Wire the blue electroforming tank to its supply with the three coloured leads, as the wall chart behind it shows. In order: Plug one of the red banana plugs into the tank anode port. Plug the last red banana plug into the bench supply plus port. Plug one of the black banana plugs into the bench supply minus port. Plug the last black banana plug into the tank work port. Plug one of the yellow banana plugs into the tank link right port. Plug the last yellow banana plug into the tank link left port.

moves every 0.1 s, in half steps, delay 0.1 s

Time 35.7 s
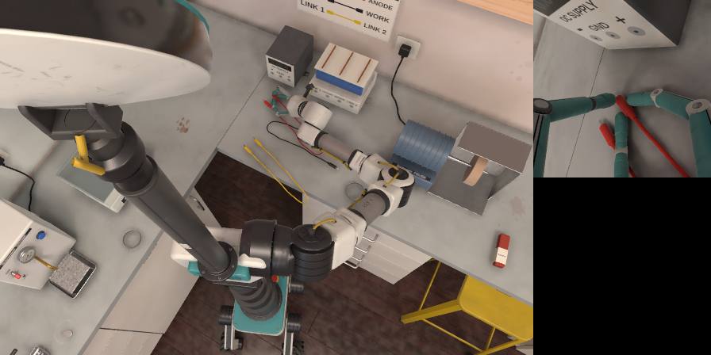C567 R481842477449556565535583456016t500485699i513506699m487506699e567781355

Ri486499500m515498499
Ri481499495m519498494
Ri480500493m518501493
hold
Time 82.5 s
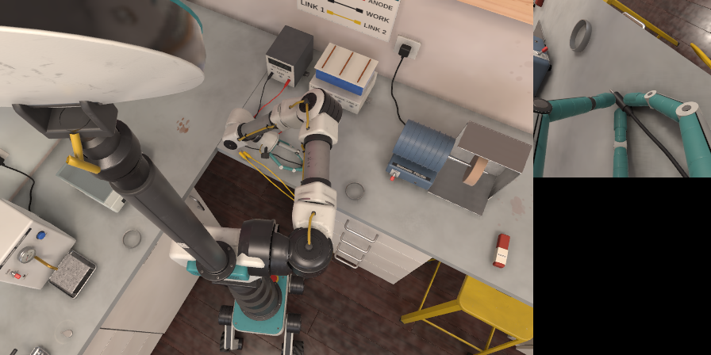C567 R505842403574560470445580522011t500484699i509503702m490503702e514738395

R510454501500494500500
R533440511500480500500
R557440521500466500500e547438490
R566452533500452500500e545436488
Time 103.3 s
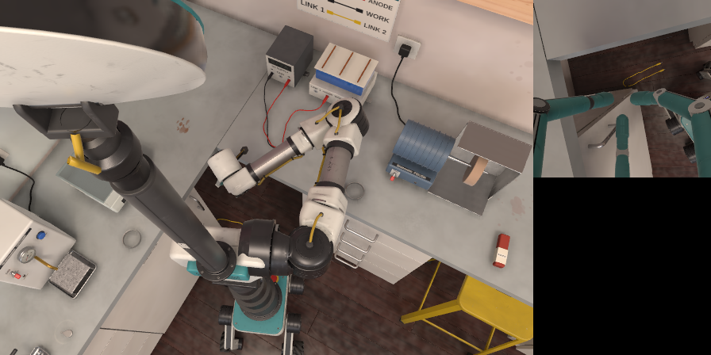C567 R440834392490595530529531410022t500482699i515509700m485509700e533744390

R496498498 B474508517
B461511525
B454513529
B453513529
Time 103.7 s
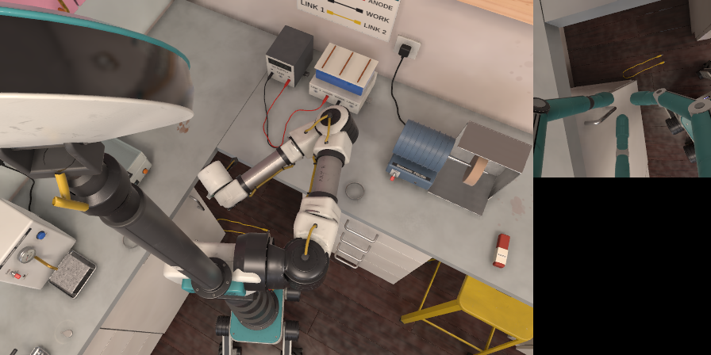C567 R430834379488595529534531411022t500482699i515509700m485509700e524744384

B461511524
B475506516
B490502506
hold
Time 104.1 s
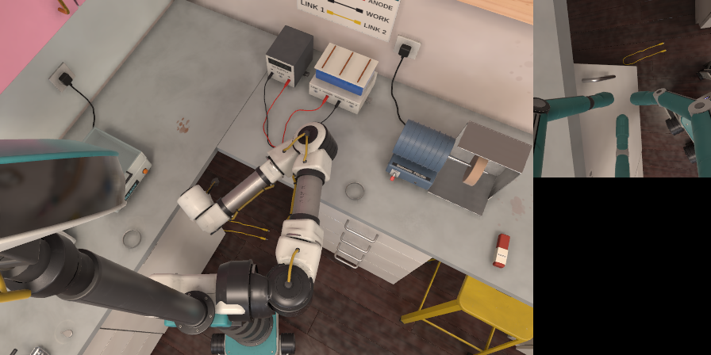C567 R418833363487595529540532414022t500482699i515509700m485509700e512744373

hold
hold
hold
hold
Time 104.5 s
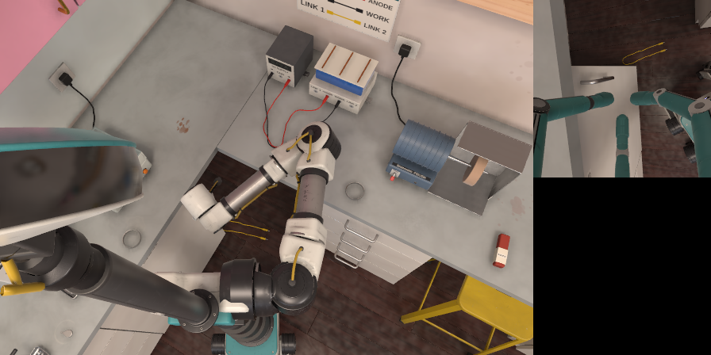C567 R420834364487595529539532414022t500482699i515509700m485509700e513744373

hold
hold
hold
hold
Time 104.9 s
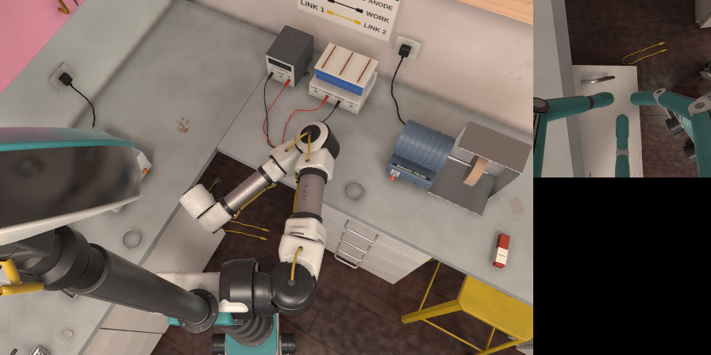C567 R419834364487595529539531414022t500482699i515509700m485509700e512744373

R511518493498506500500
R525538488496512498500
R544564481494518498500
R554578476494522498500
R562590473492526497500
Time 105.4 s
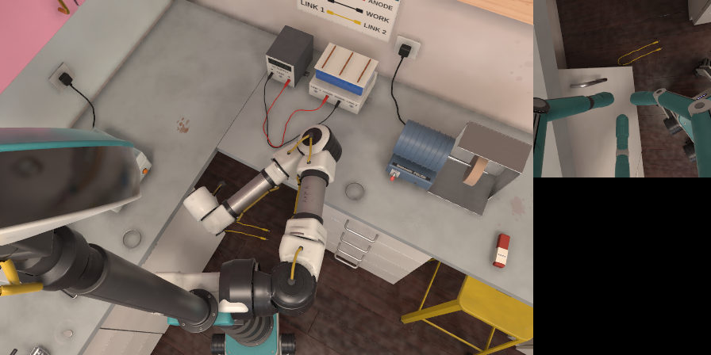C567 R424840362489596527534529411022t500482699i515509700m485509700e515749372

R567594471490528497500
R568598473490530497500
R568598473490530497500
R569598471490530497500
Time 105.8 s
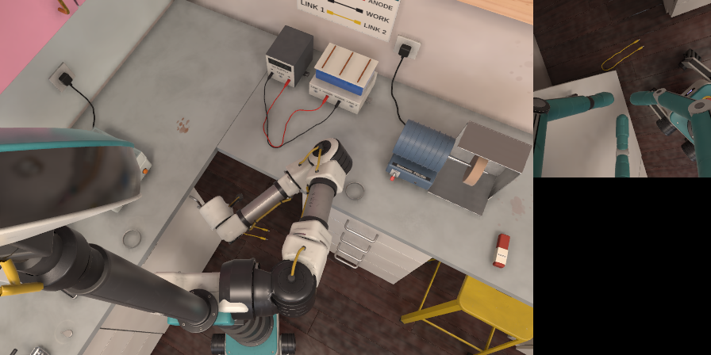C567 R436857358495597523519524405022t500482699i515509700m485509700e523761367

R566596473490528499500
R562590473492526499500
R556580476492524499500e552554450
R544564481494520500500e548554448
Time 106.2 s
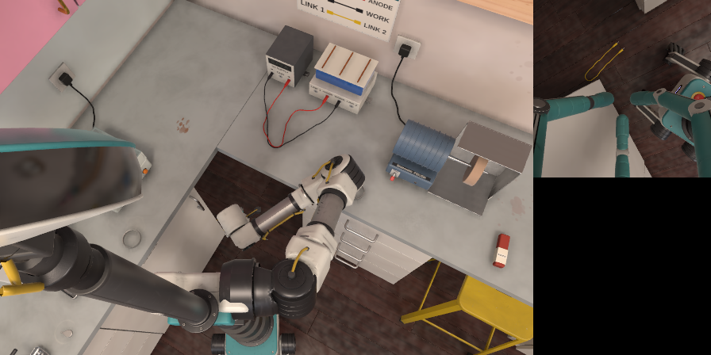C567 R449875353500598517502517402022t500482699i515509700m485509700e532771360

R533548487496514500500e540542455
R519528491498508500500
hold
R500500498
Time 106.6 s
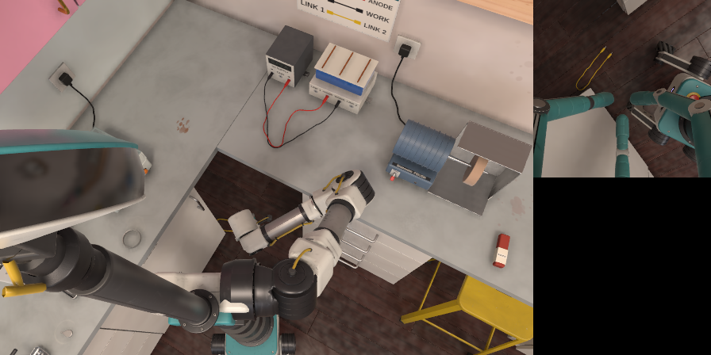C567 R456885350501599514492514401022t500482699i515509700m485509700e538779352

hold
hold
hold
hold
R494500504
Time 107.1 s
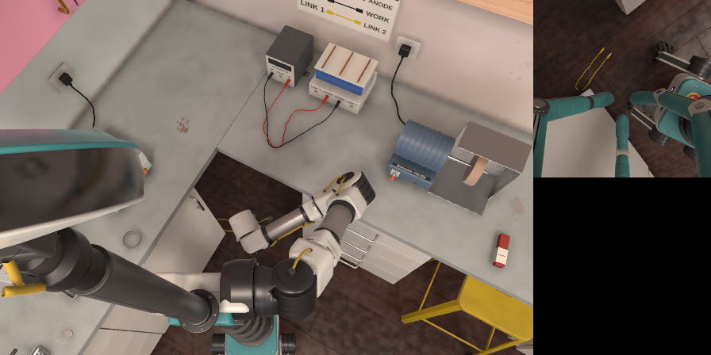C567 R456885350501599514491514401022t500482699i515509700m485509700e538780352

R481502513502498502500e498510496
R462506525506496504500e491524491
R443510540507496509500e483538487
R425512554509496511500e473550482
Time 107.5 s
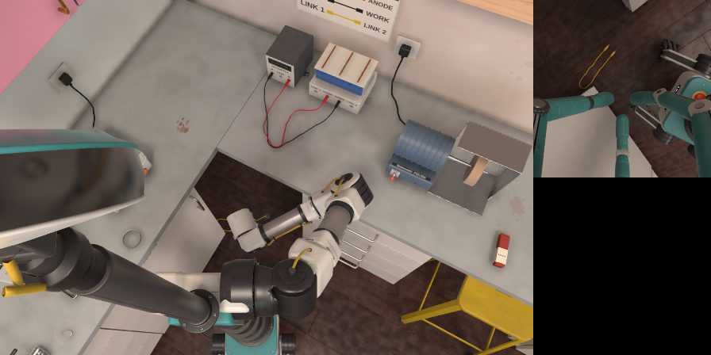C567 R452886353499599515492515401022t500482699i515509700m485509700e537781351

R412514569511496513500e466562473
R407516581513498513500e459574465
R409520587513500513500e454582454
R419524590511504511500e448588444
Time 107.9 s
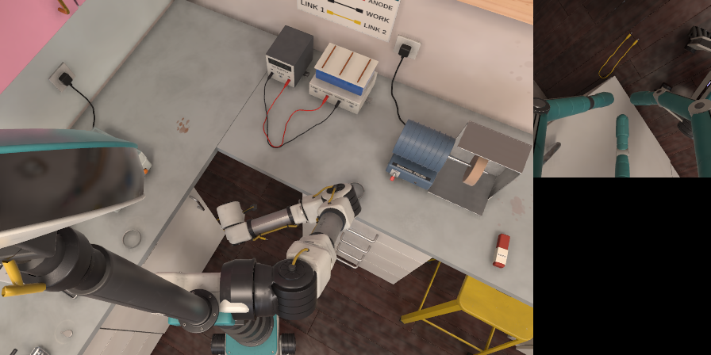C567 R436889366492597521493521402022t500482699i515509700m485509700e530792348

R437532589509508509500e445590431
R461546581505510506500e444588421
R488562569500514504500e445584413
R514580549496516500500e443580407
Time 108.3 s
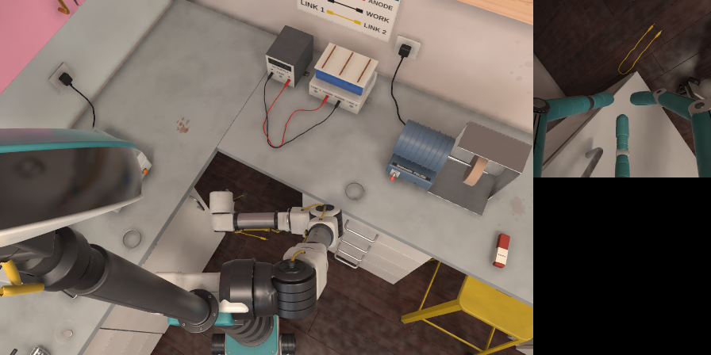C567 R425895382488596525487523404022t500482699i515509700m485509700e519808337

R538596525490518495500e446572403
R558608497487518493500e448564401
R571614470483518493500e452554404
R575616446479516492500e457544408
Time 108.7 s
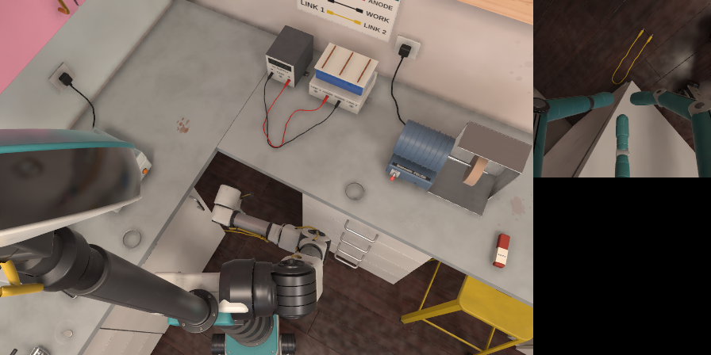C567 R432913386493598518477516404022t500482699i515509700m485509700e509821321

R572608430479512490500e460534421
R562594427481510490500e467526433
R550572432483508493500e474518446
R534550447486506495500e483512463
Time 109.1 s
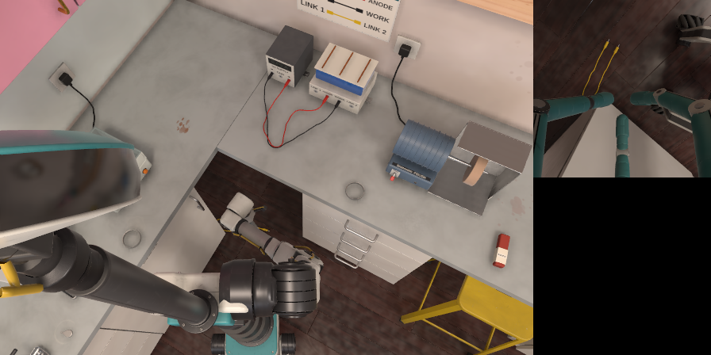C567 R444930375498600506471505404022t500482699i515509700m485509700e502828306

R519528465e490506479
R507512485e497502492
Re498500498
hold
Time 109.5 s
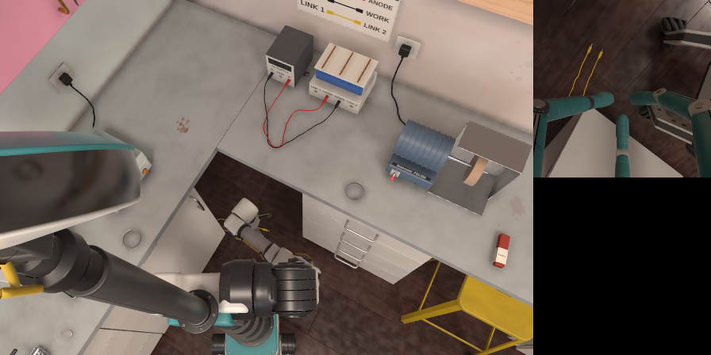C567 R449938368500600500469500405022t500482699i515509700m485509700e500829301

hold
hold
hold
R500496500
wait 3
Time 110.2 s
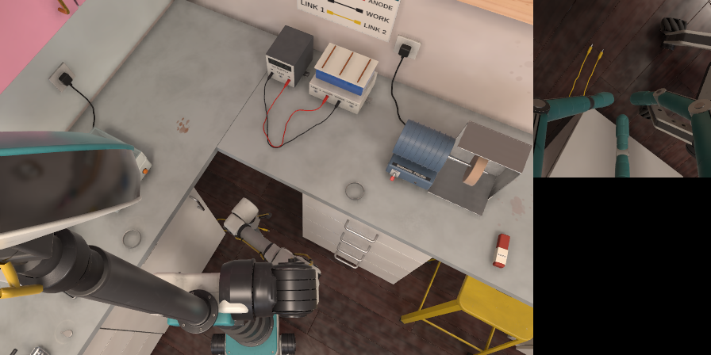C567 R449937368500600500469500405022t500482699i515509700m485509700e500829301

hold
R498504500
R498510498e505510506
R498518498e509520507
R500526498e511530507
R500532500e509534507
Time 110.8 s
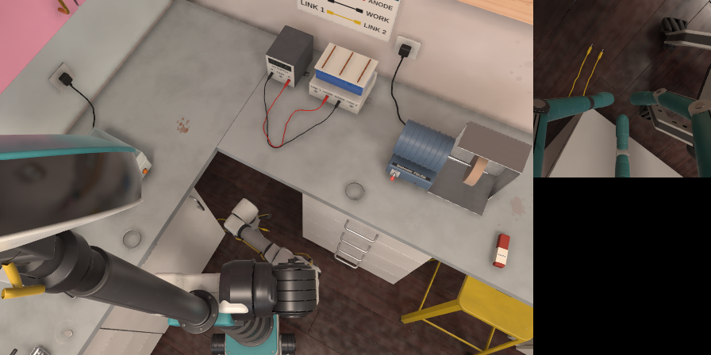C567 R449939368500600500469500405022t500482699i515509700m485509700e500831301

R498540498e507540507
R498546498e507544509
R500554498e505546508
R500556500e503546508
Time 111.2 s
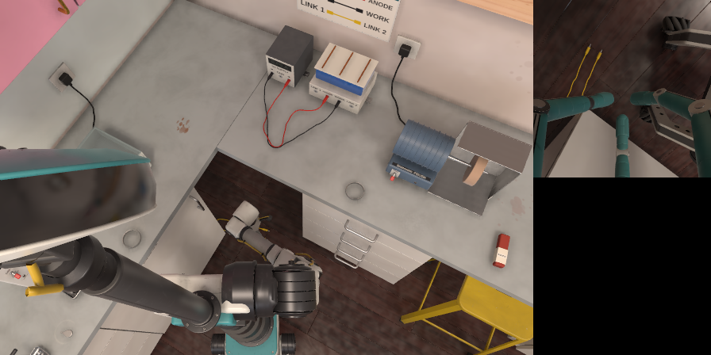C567 R449945368500600500469500405022t500482699i515509700m485509700e501837302

R498554498e503548508
R498548498e506548504
R498546498e506548504
R498544498e506548504
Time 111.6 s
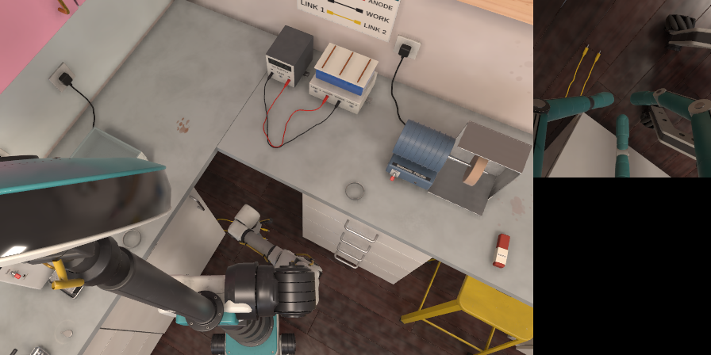C567 R449957368500600500469500405022t500482699i515509700m485509700e502846304

R498544498e506548504
R500544498498500500500e506548504
R500548498e505550506
R500548498e508552505
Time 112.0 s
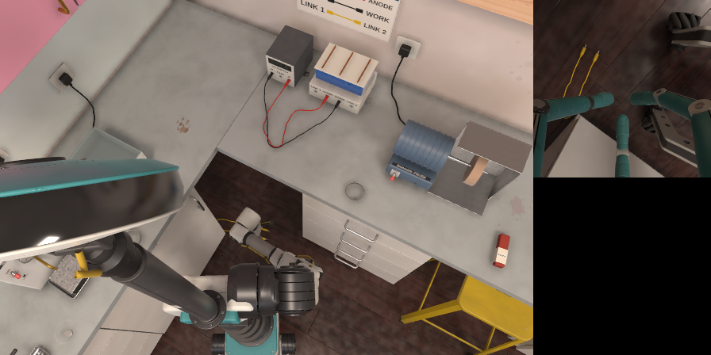C567 R449965367500600500469500405022t500482699i515509700m485509700e503855304

R500550496e510552505
R500548498e510552503
R498550498e508552505
R498548498e508552505
